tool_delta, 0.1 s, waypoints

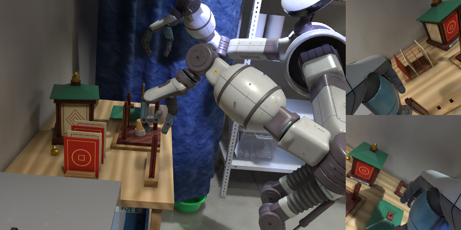R -41 279 1515, 0 100 0, -100 0 -2, 55, tips 21 20 153, 30 96 155, 6 96 155. L -10 410 959, 1 100 0, 100 -1 2, 16, tips 21 -33 153, 23 -84 155, 9 -54 93. Base. Camera 1410, 4 35 93, 100 -10 0

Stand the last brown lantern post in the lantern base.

R500500500500500500501t500500500 L500500533500500500501t500500500i500500500m500500500 B500500500
